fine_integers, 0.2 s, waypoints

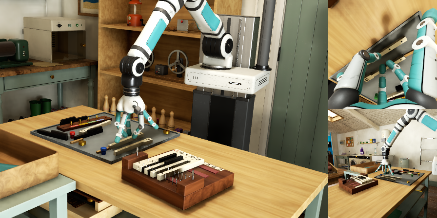R 611 -111 870, 0 1 -100, -16 -99 -1, 20, tips 0 -18 146, 110 -35 132, 11 14 147, -11 15 147, -109 -35 133. Base. Camera 1815 627 1358, -86 -43 -26, -46 89 5
61061,-11117,86960,-31235,2537,22,1989,0,-1791,14627,10965,-3545,13214,1059,1449,14651,-1051,1460,14665,-10880,-3510,13295,0,0,0

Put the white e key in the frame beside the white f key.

60968,-11328,85267,-31274,2537,7,1985,0,-1715,14560,11213,-3664,12969,1071,1481,14666,-1015,1407,14597,-11212,-3613,12968,-10,-17,0
